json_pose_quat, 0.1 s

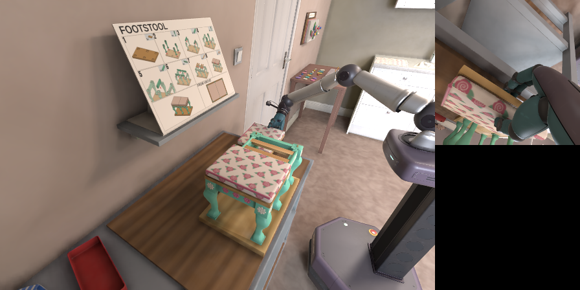R 651 -130 75, 22 98 3, 1 3 -100, 31, tips 15 23 124, 24 69 125, 7 69 125, -10 42 57, -22 42 51. Base. Camera 537 942 659, 30 -78 -55, -93 -37 1
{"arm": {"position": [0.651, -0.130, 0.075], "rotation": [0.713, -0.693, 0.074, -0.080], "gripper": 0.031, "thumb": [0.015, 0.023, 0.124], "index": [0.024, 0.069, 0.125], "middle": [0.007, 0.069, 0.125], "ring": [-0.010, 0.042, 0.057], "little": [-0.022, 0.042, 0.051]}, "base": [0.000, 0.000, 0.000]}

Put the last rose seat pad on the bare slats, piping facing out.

{"arm": {"position": [0.650, -0.130, 0.080], "rotation": [0.722, -0.684, 0.073, -0.080], "gripper": 0.016, "thumb": [0.017, 0.050, 0.116], "index": [0.022, 0.056, 0.122], "middle": [0.006, 0.057, 0.121], "ring": [-0.011, 0.042, 0.057]}}
